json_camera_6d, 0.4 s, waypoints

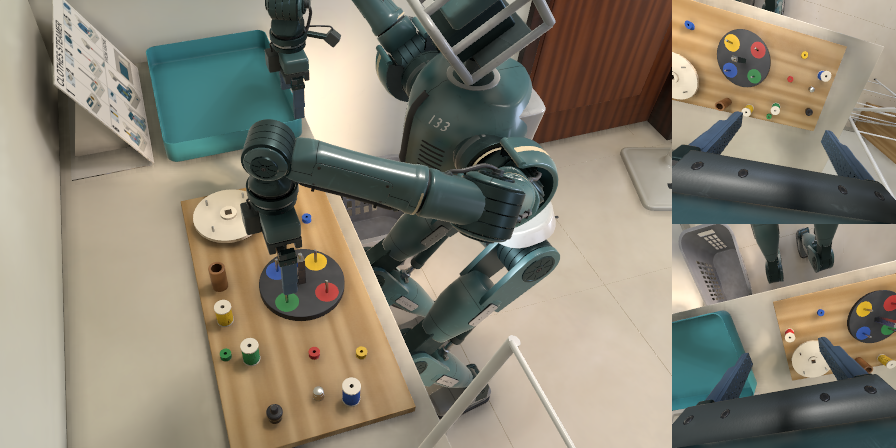R -89 -256 1302, 0 68 74, 31 70 -64, 92. L -85 48 963, 0 68 74, 31 70 -64, 110. Base. Camera 1045, 0 -68 -74
{"right": {"position": [-0.089, -0.256, 1.302], "rotation": [0.952, -0.227, 0.207, 0.307, 0.702, -0.643], "gripper": 0.092}, "left": {"position": [-0.085, 0.048, 0.963], "rotation": [0.951, -0.226, 0.210, 0.308, 0.701, -0.643], "gripper": 0.110}, "base": [0.000, 0.000, 0.000]}

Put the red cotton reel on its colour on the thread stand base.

{"right": {"position": [-0.139, -0.134, 1.400], "rotation": [0.951, -0.225, 0.210, 0.308, 0.698, -0.646], "gripper": 0.044}, "left": {"position": [-0.085, 0.048, 0.963], "rotation": [0.951, -0.226, 0.209, 0.308, 0.701, -0.644], "gripper": 0.110}, "base": [0.000, 0.000, 0.000]}
